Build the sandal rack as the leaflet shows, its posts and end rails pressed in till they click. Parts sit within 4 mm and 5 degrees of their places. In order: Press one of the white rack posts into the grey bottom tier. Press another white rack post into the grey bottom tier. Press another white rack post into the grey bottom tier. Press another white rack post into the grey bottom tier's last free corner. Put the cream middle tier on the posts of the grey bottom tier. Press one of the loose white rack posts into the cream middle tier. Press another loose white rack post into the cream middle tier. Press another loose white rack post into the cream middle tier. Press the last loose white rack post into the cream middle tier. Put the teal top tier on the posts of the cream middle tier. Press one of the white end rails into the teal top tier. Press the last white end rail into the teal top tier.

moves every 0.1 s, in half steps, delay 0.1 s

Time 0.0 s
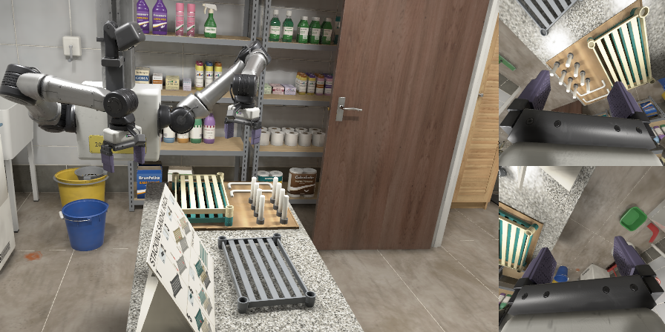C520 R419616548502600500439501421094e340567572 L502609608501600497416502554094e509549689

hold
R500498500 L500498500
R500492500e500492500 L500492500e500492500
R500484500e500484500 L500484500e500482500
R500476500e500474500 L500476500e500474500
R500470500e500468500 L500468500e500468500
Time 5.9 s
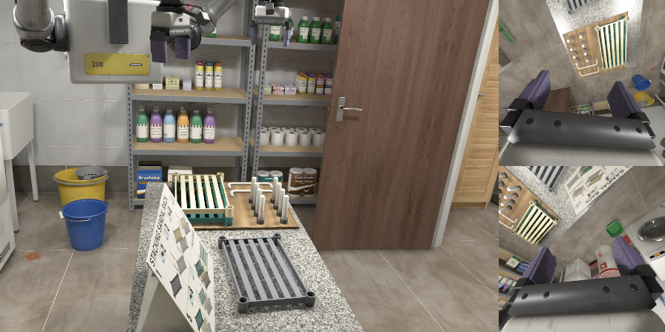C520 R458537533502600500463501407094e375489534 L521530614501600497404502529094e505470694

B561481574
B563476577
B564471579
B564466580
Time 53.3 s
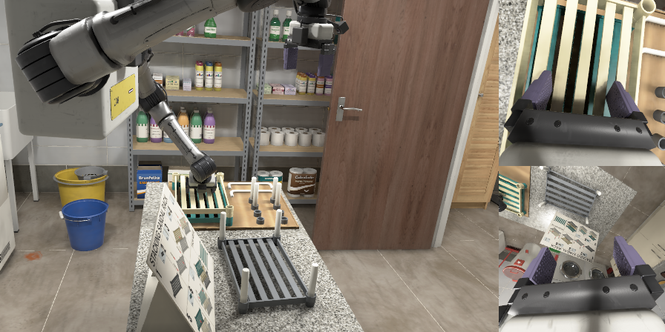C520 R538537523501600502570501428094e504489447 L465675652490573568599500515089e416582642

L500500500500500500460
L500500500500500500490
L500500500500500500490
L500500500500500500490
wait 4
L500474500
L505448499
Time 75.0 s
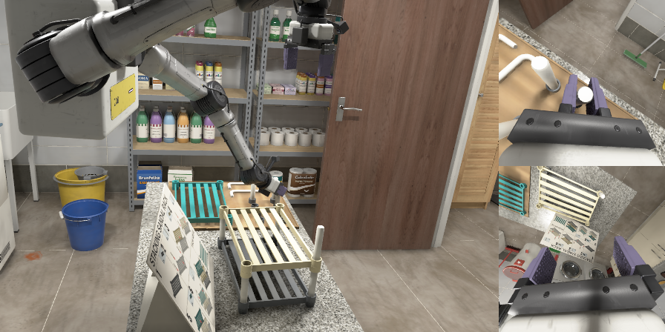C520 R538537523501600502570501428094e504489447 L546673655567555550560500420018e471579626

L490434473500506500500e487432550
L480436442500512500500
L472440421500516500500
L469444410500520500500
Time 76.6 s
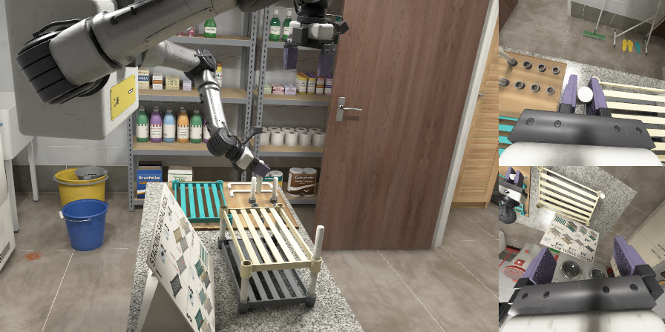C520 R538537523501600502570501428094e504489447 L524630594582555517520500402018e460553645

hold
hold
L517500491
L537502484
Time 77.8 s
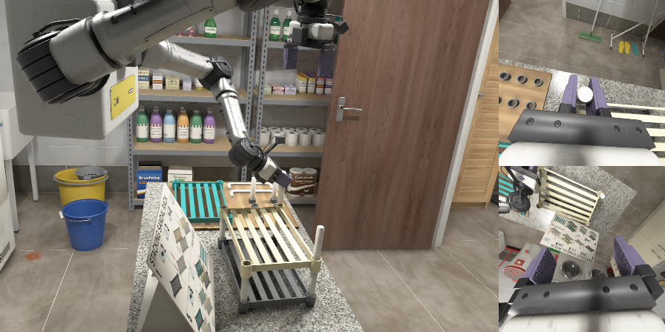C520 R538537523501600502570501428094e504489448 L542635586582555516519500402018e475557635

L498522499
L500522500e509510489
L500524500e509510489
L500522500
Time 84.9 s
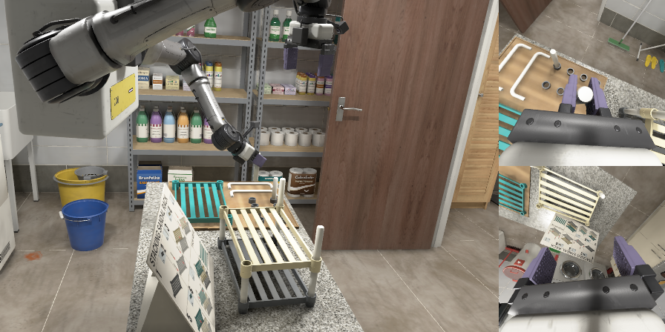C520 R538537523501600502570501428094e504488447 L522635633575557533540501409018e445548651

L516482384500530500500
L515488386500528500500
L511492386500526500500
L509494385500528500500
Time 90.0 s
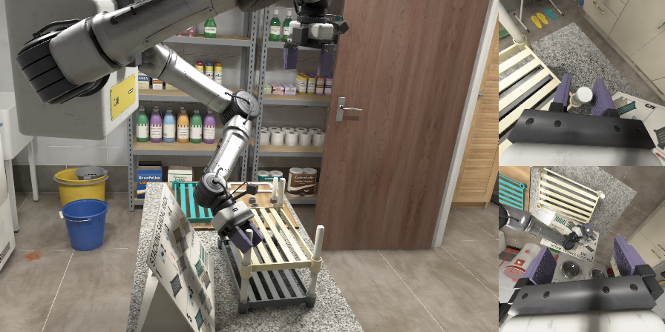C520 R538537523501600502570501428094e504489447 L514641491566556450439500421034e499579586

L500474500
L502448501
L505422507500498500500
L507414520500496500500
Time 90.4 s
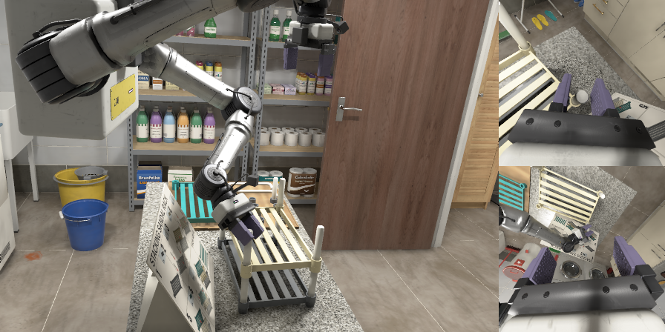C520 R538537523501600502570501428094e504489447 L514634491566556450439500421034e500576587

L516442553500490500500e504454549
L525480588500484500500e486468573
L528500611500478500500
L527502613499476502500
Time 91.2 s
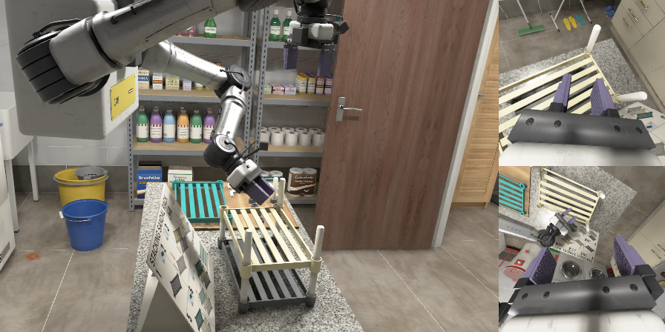C520 R538537523501600502570501428094e504489447 L523624529576557469463499407034e491563616

L524500614500476500500
L522500614502476501500
L520500613502476501500
L518500612500476500500e447472552
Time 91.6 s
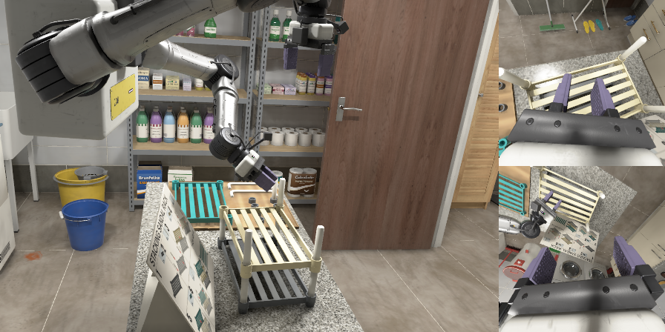C520 R538537523501600502570501428094e504489447 L527623554580557483480500402034e480558630

L514502615500476500500e445474547
L514504615500476500500e444476544
L513506614500476500500e446480538
L510506614500476500500e449480533
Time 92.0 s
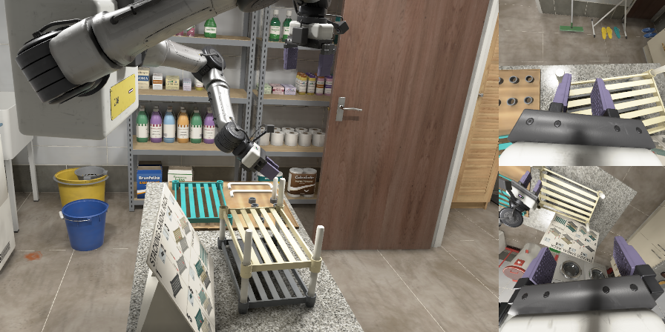C520 R538537523501600502570501428094e504489447 L531624578582557497497499400034e468552641

L509508616500476500500
L507510615500476500500
L504512613500476500500
L501512614502478501500
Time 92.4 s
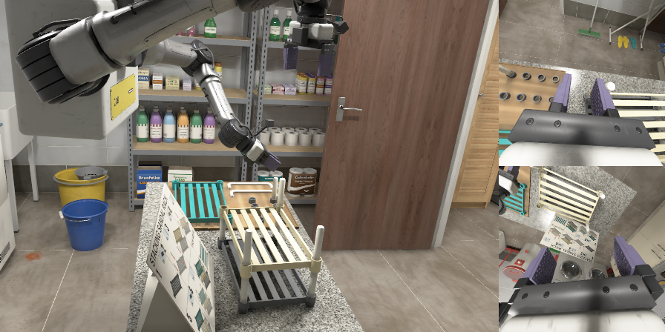C520 R538537523501600502570501428094e504489447 L532626603581557512515499401034e457548647

L502514612502476501500
L502520612500476500500
L503532610500474500500e491498504
L502540608500474500500e506506497
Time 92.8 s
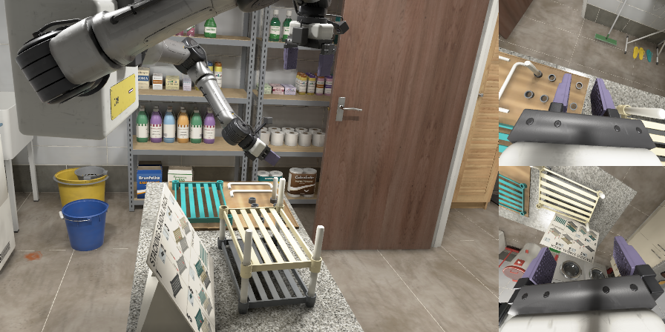C520 R538537523501600502570501428094e504489447 L533630627578558526532499405034e449547650

L504552597500474500500
L503566590500474500500
L504578581502474501500
L503584571501474503500
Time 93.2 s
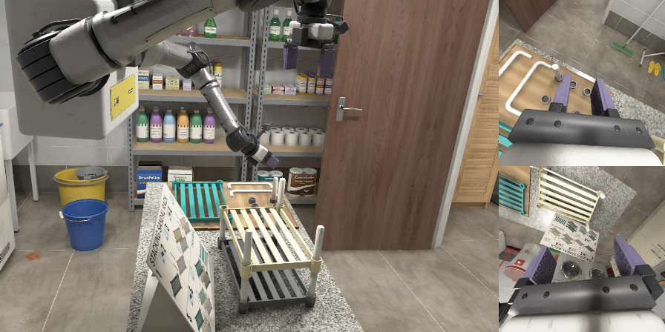C520 R538537523501600502570501428094e504489447 L534642648571558540549499413034e452550649

L503588559499476502500
L501586549500478500500
L501570535500482500500
L501546522500488500500
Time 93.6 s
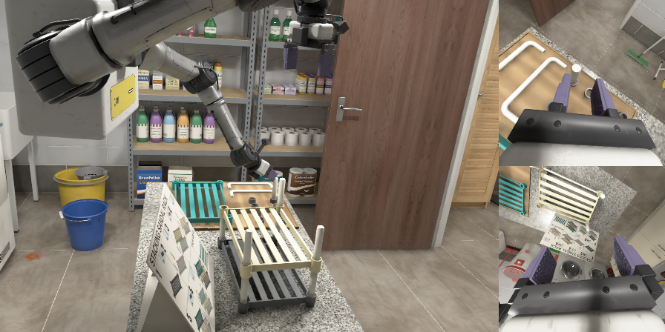C520 R538537523501600502570501428094e504489448 L534660661563558551563500422034e460563642

L501522510
hold
hold
hold
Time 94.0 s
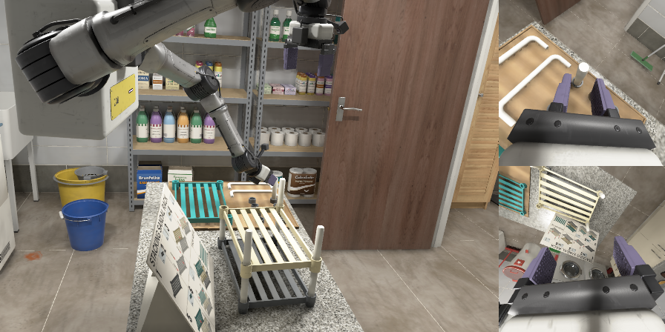C520 R538537523501600502570501428094e504489447 L534665663561558553566499425034e463568638

L513512510502500501494
L523524520
L530530524
L529530526500500500504
L528526523
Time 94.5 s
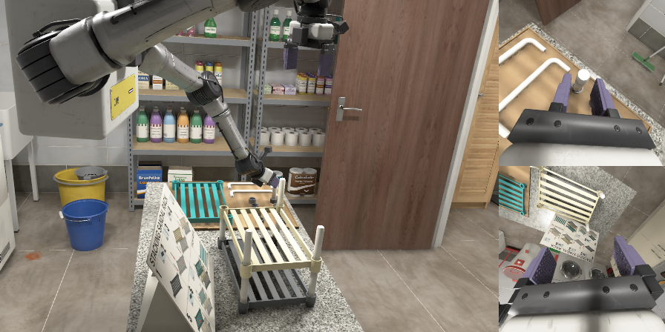C520 R538537523501600502570501428094e504489447 L538669666561558554566500425030e466573633

L524522518
L512512511
L504504505
hold
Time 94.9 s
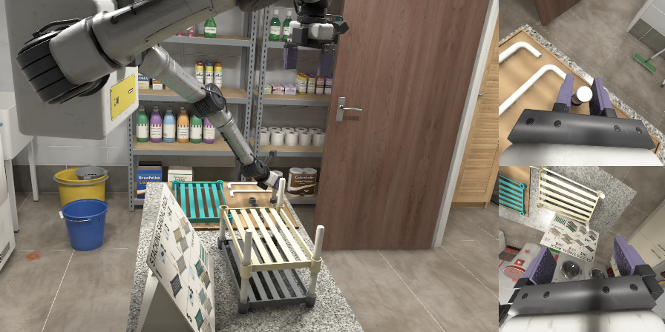C520 R538537523501600502570501428094e504489447 L543673670561558554566500425028e469581626

L501500498500500500472
hold
hold
hold
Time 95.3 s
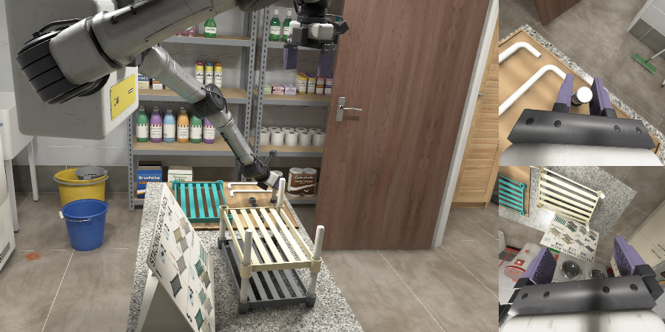C520 R538537523501600502570501428094e504489447 L543673670561558554566500425028e470581626

hold
hold
hold
hold
L500474500
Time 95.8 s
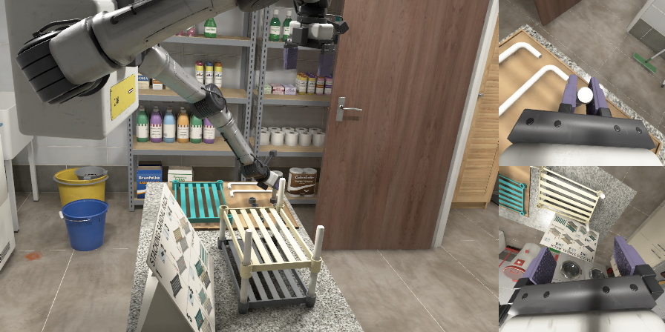C520 R538537523501600502570501428094e504489447 L543673671561558554566500425018e470581626

L496450495e494438547
L482438476500504500500
L462444446500510500500
L446454425500516500500
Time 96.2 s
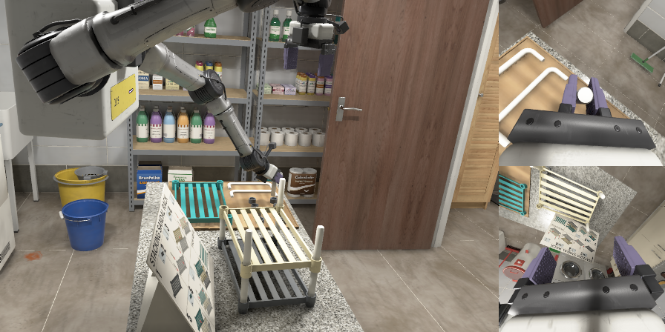C520 R538537523501600502570501428094e504489447 L541663666562558553565500424018e467571634

L442462416500518500500
L441466410500518500500
L440466412500516500500
L439466414500516500500e466472522
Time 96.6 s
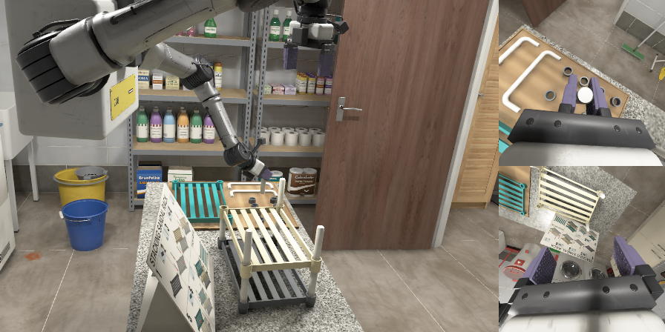C520 R538537523501600502570501428094e504489447 L528654648568558545555501416018e457560644

L438468411500516500500e471476518
L442466409500516500500e473484514
L444466410500516500500e474488513
L446462409498518499500e481488510
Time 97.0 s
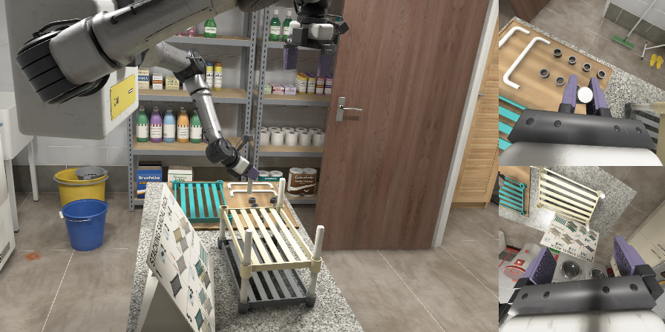C520 R538537523501600502570501428094e504489447 L515647629573558537545501411018e450555648

L447460407500516500500
L446462409500514500500
L441466410500514500500
L437470413500516500500
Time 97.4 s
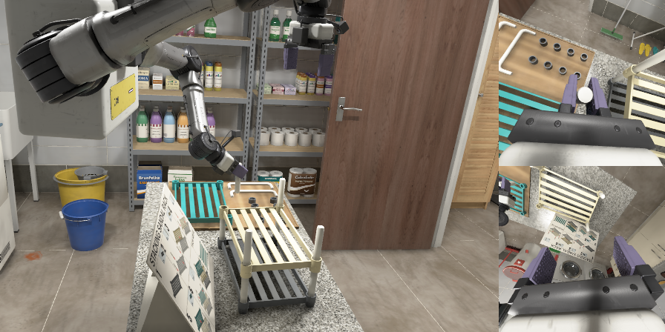C520 R538537523501600502570501428094e504489447 L504639610576558529535500406018e447553650

L436472412500520500500
L435474416500520500500
L436476423500516500500
L452482440500512500500
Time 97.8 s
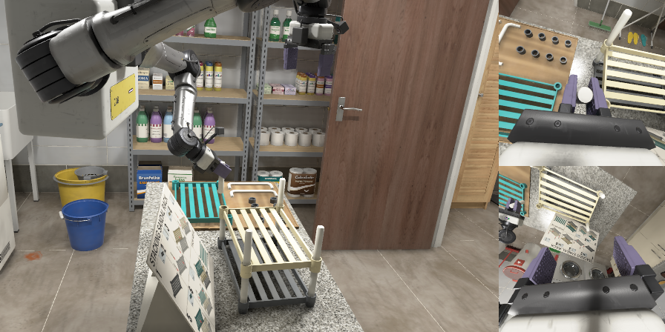C520 R538537523501600502570501428094e504489447 L490632592579558518522500403018e446556649

L468488459500508500500
L484494479
L494498494500502500500
hold
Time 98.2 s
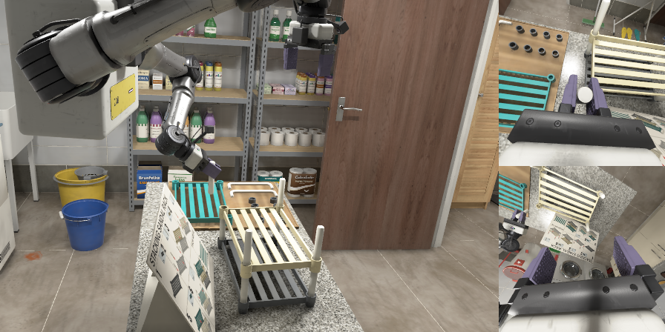C520 R538537523501600502570501428094e504489447 L484630584580558515518500402018e448560648

hold
L518502485
L537502468
L551506456
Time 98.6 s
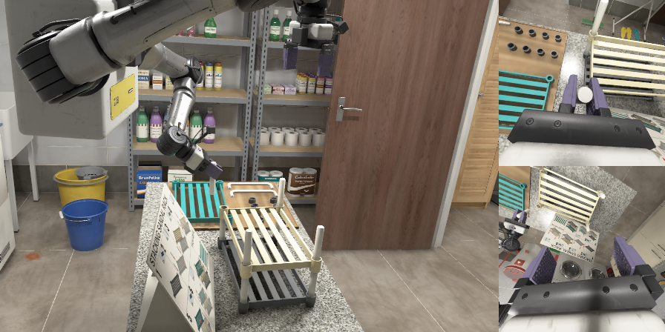C520 R538537523501600502570501428094e504489448 L487630583580558514517500401018e449561647

L550512457
L536522470
L518530485
L506532494
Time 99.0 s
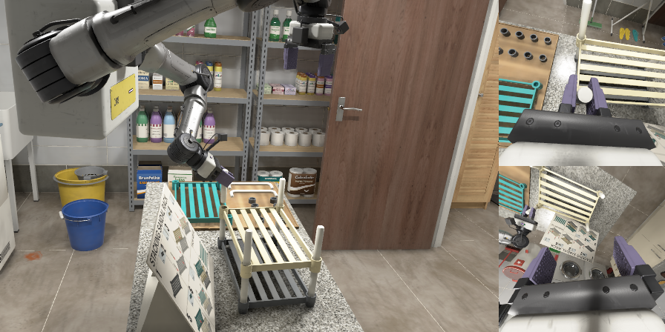C520 R538537523501600502570501428094e504489447 L496634575580558514517501402018e458567641

L501526498
L498524499
L499524502
L500522500
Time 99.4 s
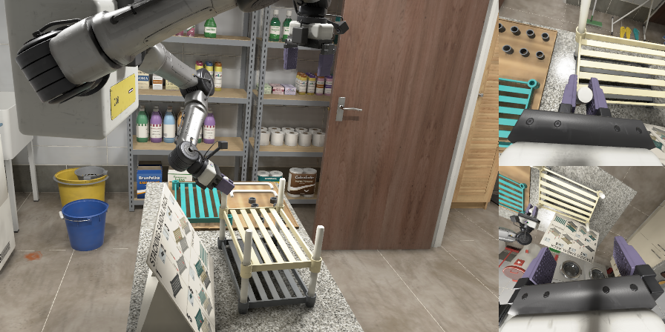C520 R538537523501600502570501428094e504488447 L496640575580558514517500401018e460570639

L500520500
L500514500499500502500
hold
hold
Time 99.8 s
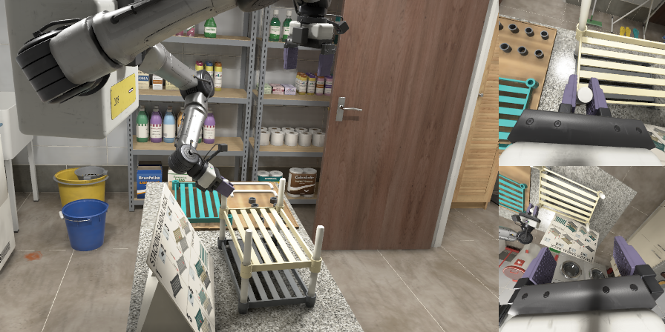C520 R538537523501600502570501428094e504488448 L496641575580558514517500402018e460571638

hold
L500508500
L500502500500500500516
hold
L501500498
hold
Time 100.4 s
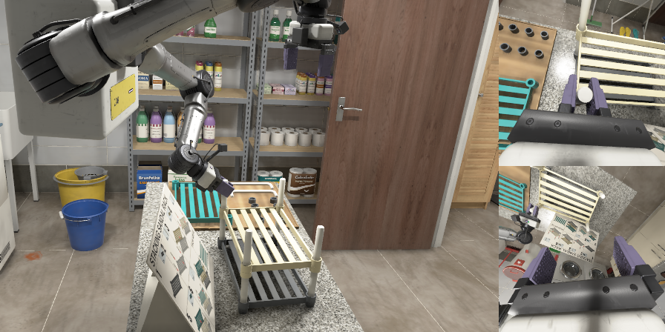C520 R538537523501600502570501428094e504489447 L496641575581558514517500402023e459572638

hold
hold
L500496500
L500476500
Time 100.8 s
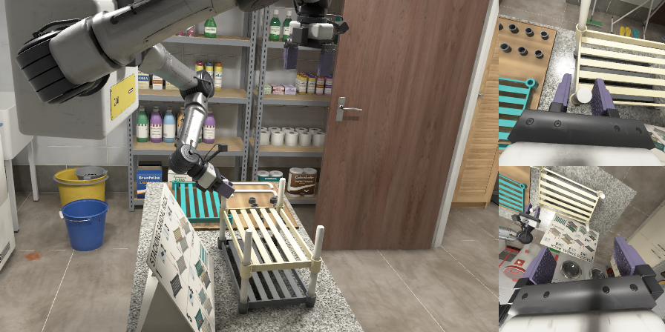C520 R538537523501600502570501428094e504488447 L496641575580558514517500402034e460572638

L499452502500500500540
L501426505500500500540
L504414514500496500540
L509440540499484502540
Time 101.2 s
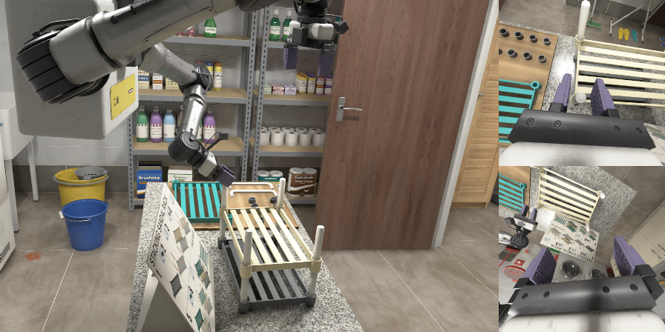C520 R538537523501600502570501428094e504489447 L496629575580558514518500402035e458567641

L513478570499470502540
L514498584497464501540e474468522
L509504588497462501500e475468520
L504502593497462501500
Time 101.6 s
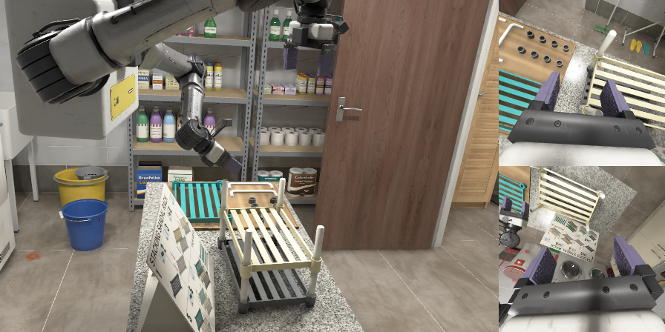C520 R538537523501600502570501428094e504489447 L498624590575559530538498407071e452559647

L498500596498462503500
L488500597498464503500
L483498594497464501500
L476500590497462501500
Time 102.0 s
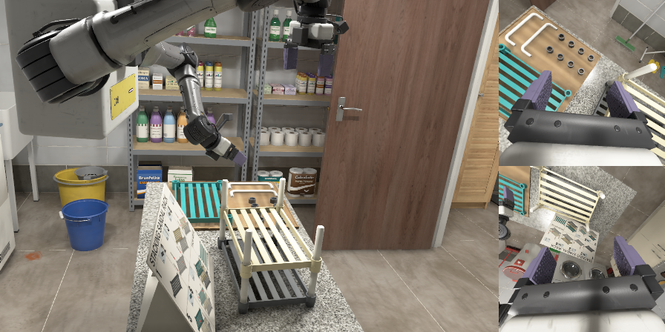C520 R538537523501600502570501428094e504488447 L497624610563561547562498421089e443552651

L471500585498462503500
L465506584498462503500
L456512583497462501500
L449522579497464501500
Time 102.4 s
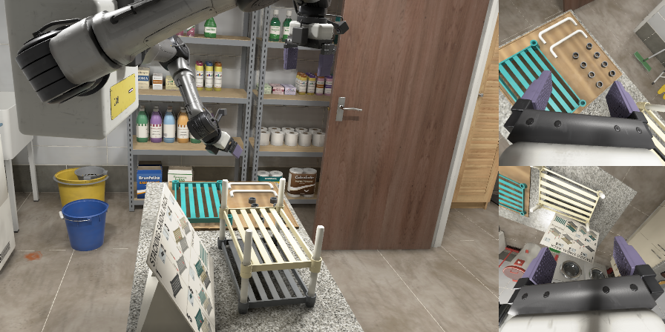C520 R538537523501600502570501428094e504488447 L490625629547563562581497442089e435546654

L446534573498464503500
L449548560498464503500
L450560550499464502500
L456562537497464501500
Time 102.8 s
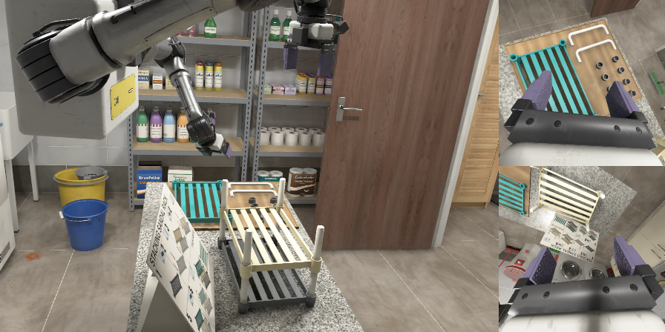C520 R538537523501600502570501428094e504488447 L479634643528565571594497465089e430544655

L463560527496464502500
L468562523496462502500e534530490
L467566520498462503500
L468568519498466503500
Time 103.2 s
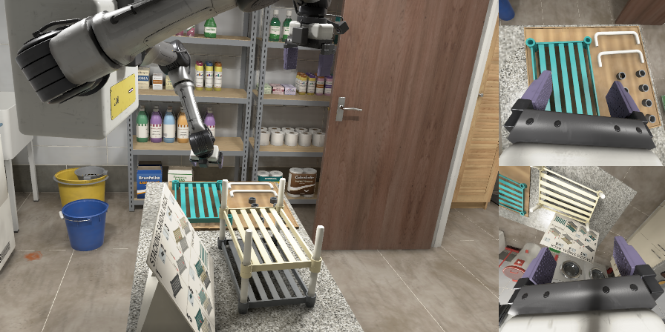C520 R538537523501600502570501428094e504488448 L471647650507567574600498492089e436550653

L467568518496468502500
L476554514497476501500
L484536507499484502500
L492518502499492502500
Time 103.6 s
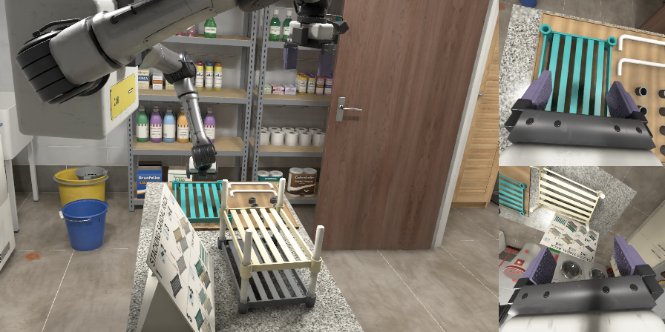C520 R538537523501600502570501428094e504488447 L465660653491568573599500513089e441557650

hold
hold
hold
L500520500497500498500
L501540498494500499500
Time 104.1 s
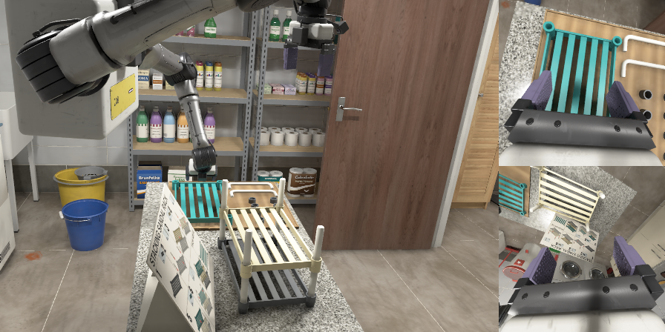C520 R538537523501600502570501428094e504488447 L465662653489568572599500515089e442559650

L500554496491500499500
L501560494492500498500
L499556497494500499500e520532482
L501548498
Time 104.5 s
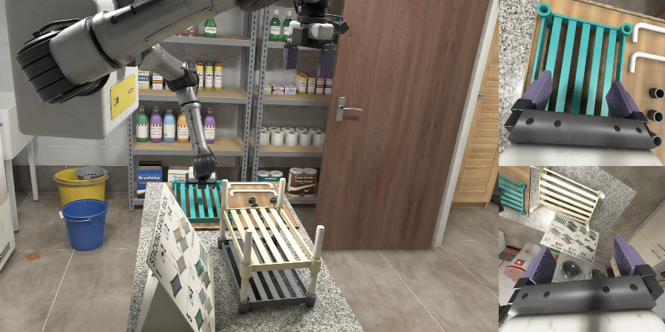C520 R538537523501600502570501428094e504489447 L465672653489572568599500515089e445565647

L502536501
L499530497
L498524499
L500520500
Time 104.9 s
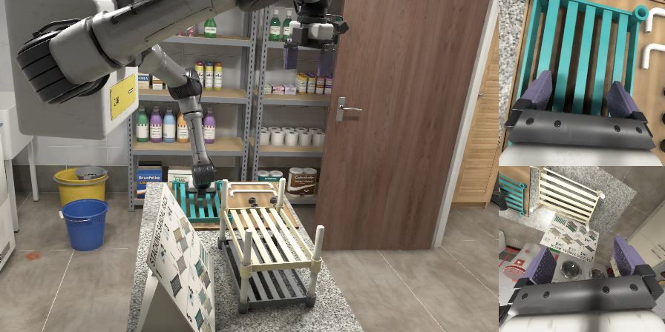C520 R538537523501600502570501428094e504489447 L465681652489573567599500515089e448571643

L500512500
hold
hold
L501500503500500500460
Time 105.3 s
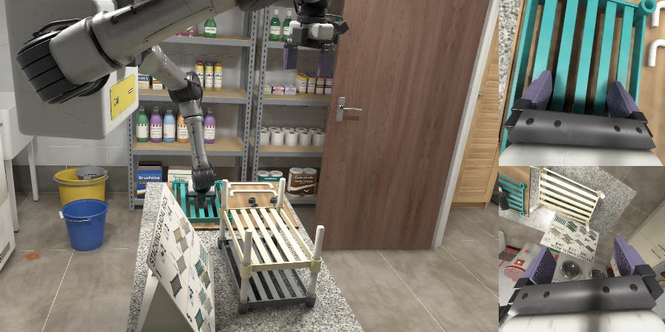C520 R538537523501600502570501428094e504489447 L465684652490573567599500515089e449573642

L500500500500500500460
L500500500500500500460
hold
L500500500500500500460
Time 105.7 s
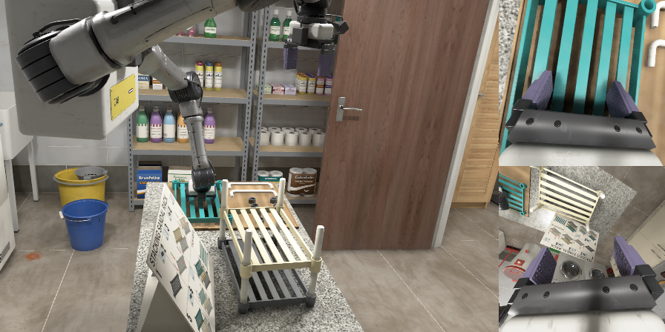C520 R538537523501600502570501428094e504489447 L465684652490573567599500515084e449573642

L500500500500500500490
L500500500500500500490
L500500500500500500490
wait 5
L500474500
L503444499
L514416499
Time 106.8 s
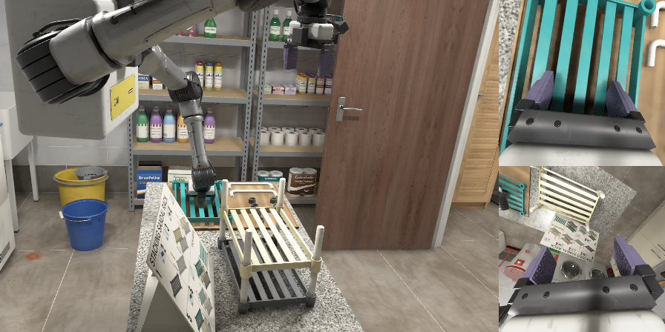C520 R538537523501600502570501428094e504489447 L465682652490573567599500515083e448572643

L526400494500498500500
L533392491
L535392492
L537394489500498500500
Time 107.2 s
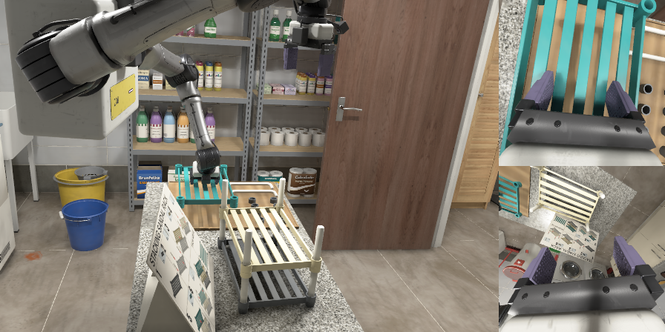C520 R538537523501600502570501428094e504489447 L469662651489573567599500516083e443558650

L539396485
L545402478
L551408467
L560418456500498500500e523486497
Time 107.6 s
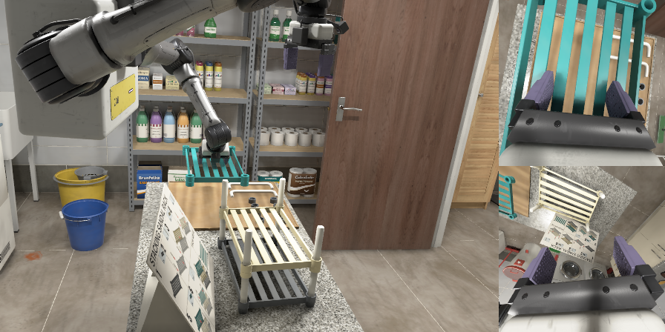C520 R538537523501600502570501428094e504489447 L477640648489573567599500517083e438548653

L566428446e542492492
L572440435e556508484
L573454429500498500500e566516478
L573468422
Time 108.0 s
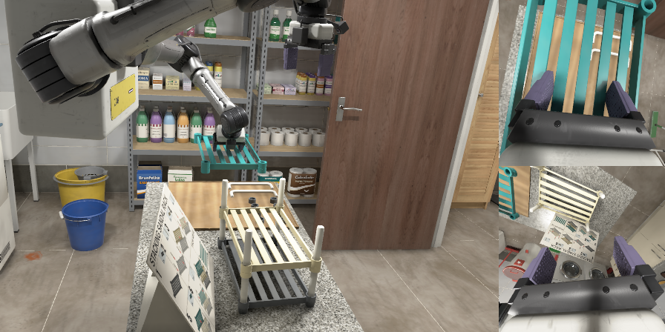C520 R538537523501600502570501428094e504489447 L491624637488573567598500518083e445546652

L575474419
L572480412500500500500
L567484409
L560486405500498500500e589512443
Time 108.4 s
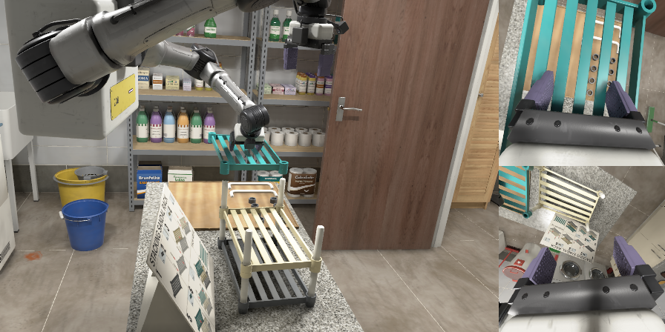C520 R538537523501600502570501428094e504489448 L507618619487573567598500519083e462552644

L553490401e595492435
L546490397e599476425
L537494392e593472420
L529498390e588470412
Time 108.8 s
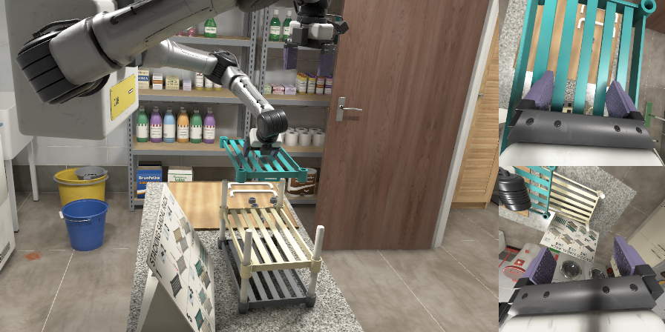C520 R538537523501600502570501428094e504489448 L518616598486573567598500520083e482551630

L523500389498498499500e583466405
L519500388e577464395
L516500389e566468395
L510500388500500500500e556476391
